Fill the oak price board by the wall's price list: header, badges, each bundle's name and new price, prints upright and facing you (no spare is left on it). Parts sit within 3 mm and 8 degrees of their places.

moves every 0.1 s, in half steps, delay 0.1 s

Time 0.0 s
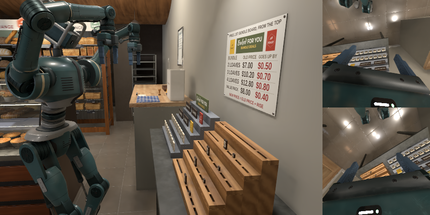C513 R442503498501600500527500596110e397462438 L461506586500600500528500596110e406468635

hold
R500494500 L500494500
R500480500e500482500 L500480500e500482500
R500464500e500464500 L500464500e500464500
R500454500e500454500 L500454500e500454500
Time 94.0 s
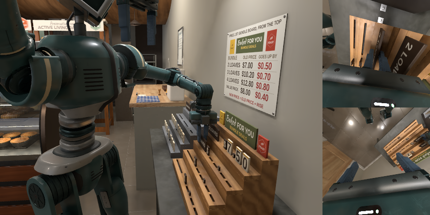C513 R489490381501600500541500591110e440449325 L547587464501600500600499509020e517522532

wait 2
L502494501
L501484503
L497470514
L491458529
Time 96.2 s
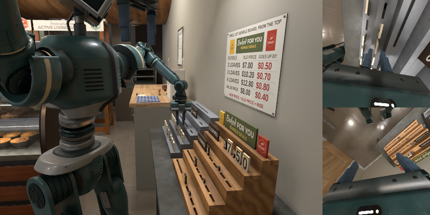C513 R489490381501600500541500591110e440450325 L528589529500600499600500509021e474487552

hold
L500500500
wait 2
L501510498
L501522498501500498500
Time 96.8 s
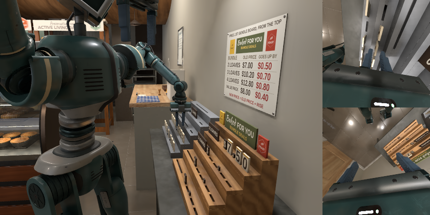C513 R489490381501600500541500591110e440449325 L528590530500600500600500509021e474487552

L501532498
L500534500
L500526500
L500516500500500500478
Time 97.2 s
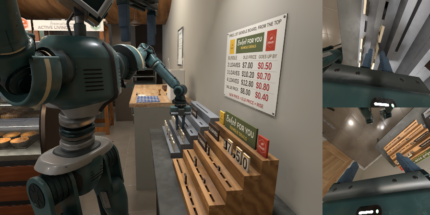C513 R489490381501600500541500591110e440449325 L528596530501600500600499509021e478489552

L500508500
L500506500
hold
hold
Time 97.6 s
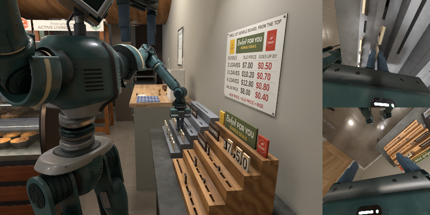C513 R489490381501600500541500591110e440449325 L528598530501600500600499509005e479490552

hold
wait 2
L500490500
L500474500
L501448498e465482502
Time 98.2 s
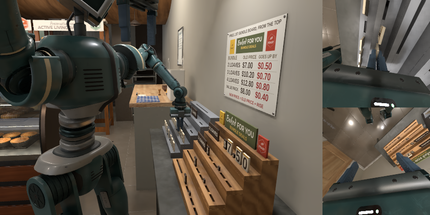C513 R490490381501600500541500591110e440450325 L528597530501600500600499509004e479490552

L501428496e457480501
L503422480
L507428460
L513442432
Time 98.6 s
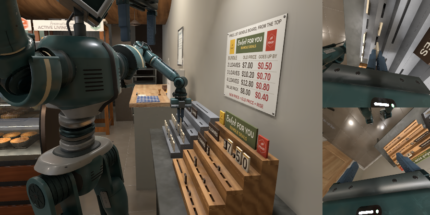C513 R489490381501600500541500591110e440450325 L529582527501600500600499509004e471486552

L520454409
L522462397
L523466393498500499500
L522472391497500497500
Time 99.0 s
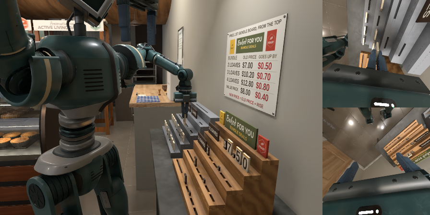C513 R489490381501600500541500591110e440450325 L533572507501600500600499509004e477488552

L522476391496500494500
L524480392495500492500
L525482390493500491500
L526486388493500491500
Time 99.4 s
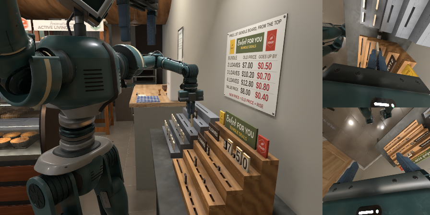C513 R489490381501600500541500591110e440450325 L538567484506600497599495509004e493500549

L526490388494500489500
L526496388494500489500e590564432
L526500388495500492500
L526504388496500494500
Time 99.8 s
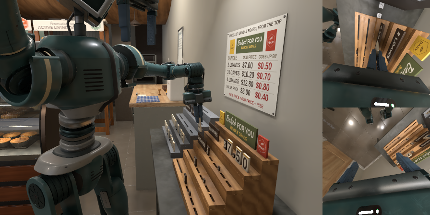C513 R489490381501600500541500591110e440450325 L544565459513599492599488509004e513515537

L522510393497500497500
L519518406
L514528424
L510546452
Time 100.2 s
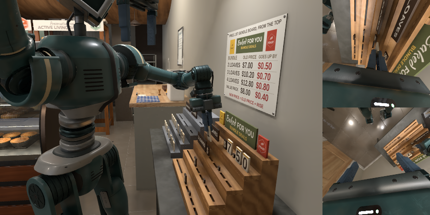C513 R489490381501600500541500591110e440450325 L548568438515599491599486510004e528525518

L505554476
L500546494
L500528500
L500514500
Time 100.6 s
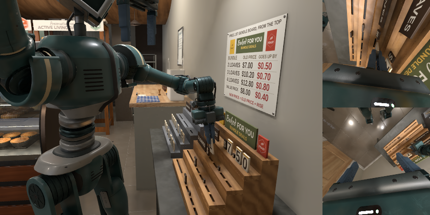C513 R489490381501600500541500591110e440450325 L549578433515598491599486510004e530531511

hold
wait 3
L500502500
L500506500
L500510500
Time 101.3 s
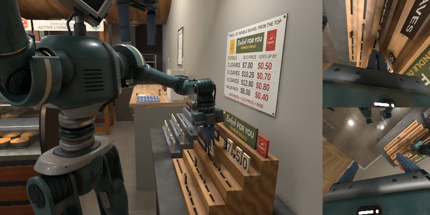C513 R489490381501600500541500591110e440450325 L549579433515598491599486510004e529532512

L501512498498502499500
L501512498
L500512500
L500510500
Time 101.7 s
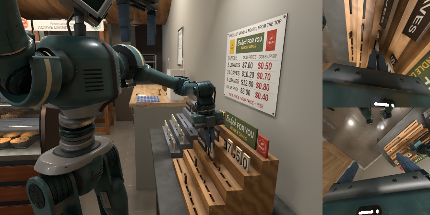C513 R489490381501600500541500591110e440450325 L549581433515598490599486509004e529532512

L498510499
L496508500
L493506502
L490504503
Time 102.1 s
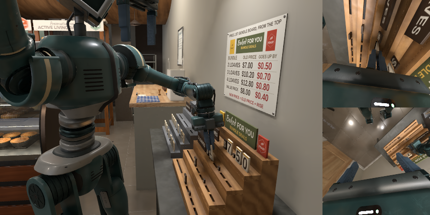C513 R489490381501600500541500591110e440450325 L549583433515598490599486509004e528533512

L496504505502500505500
L498506506502500511500
L501508503505500515500
L502510501510500514500
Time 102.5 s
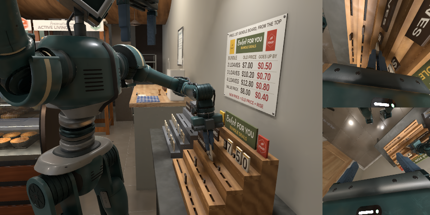C513 R489490381501600500541500591110e440450325 L548584433513599490599488509004e528533512

L503512499510500512500
L501510498508500512500
L501508498507500509500
L501508498506500507500
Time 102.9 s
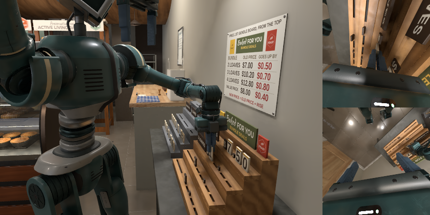C513 R490490381501600500541500591110e440450325 L549585433504600496600496509004e530534508

L501510496504500506500
hold
L501502498
L500502500500500500500
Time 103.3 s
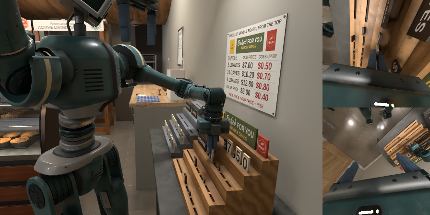C513 R489490381501600500541500591110e440450325 L550587432500600499600500509004e531535505

hold
L500502500500500500517
hold
hold
hold
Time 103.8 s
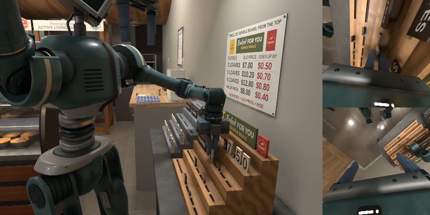C513 R489490381501600500541500591110e440450325 L550587432500600499600500509016e531535505

hold
L502492501
L500482504
L498470516
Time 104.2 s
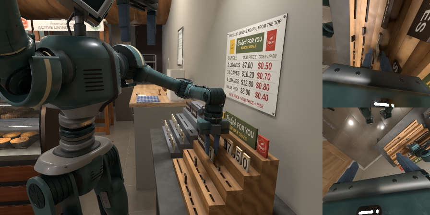C513 R489490381501600500541500591110e440450325 L550587432500600499600500509021e531535505

L496462533e497472531
L495466558
L492476583
L488488598
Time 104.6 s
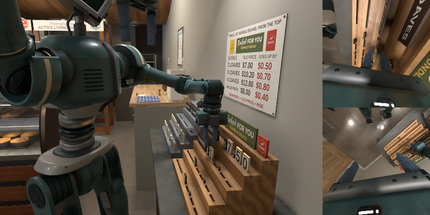C513 R489490381501600500541500591110e440450325 L549580439501600499600499509021e530530512

L488492605
L485494606
L485494606
L485498606
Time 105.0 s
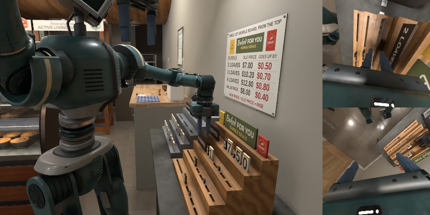C513 R489490381501600500541500591110e440450325 L546577461501600499600499509021e518521531

L484500605
L482500604
L483500607
L484502605
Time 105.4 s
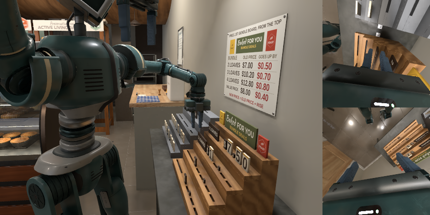C513 R489490381501600500541500591110e440450325 L543577484501600499600499509021e501507546

L481506606
L479508605e430446514
L480508604
L480510604
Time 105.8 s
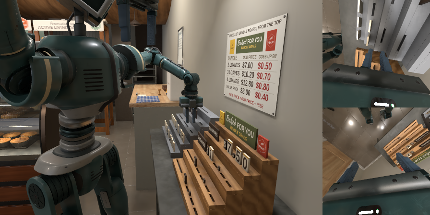C513 R489490381501600500541500591110e440450325 L539578507501600499600500509021e485493551

L477512605502500501500
L477512605
L478514603
L476516602
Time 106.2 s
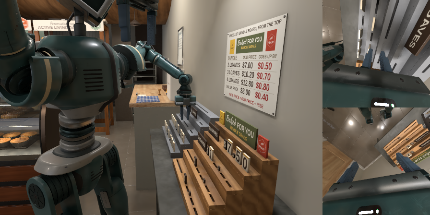C513 R489490381501600500541500591110e440450325 L534580530500600500600500509021e474485551

L476518602
L477518598e477506504
L477518594
L478520579
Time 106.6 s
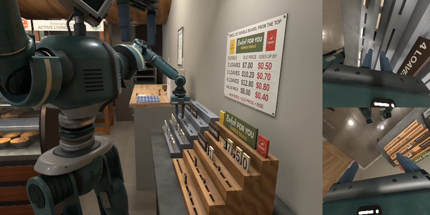C513 R489490381501600500541500591110e440450325 L529584552500600500600500509021e469483551

L483522562500500500500
L490520543
L494514528
L498508512
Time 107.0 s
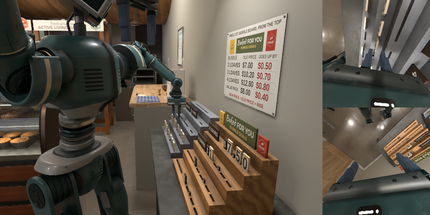C513 R489490381501600500541500591110e440450325 L525588566500600500600500509021e468486552

L499502504
hold
hold
hold
L500512500
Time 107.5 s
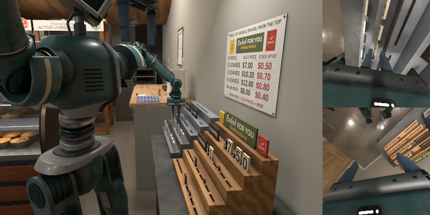C513 R489490381501600500541500591110e440450325 L525589567500600500600500509021e468487552

L499524502
L500532500
L500534500
L500526500
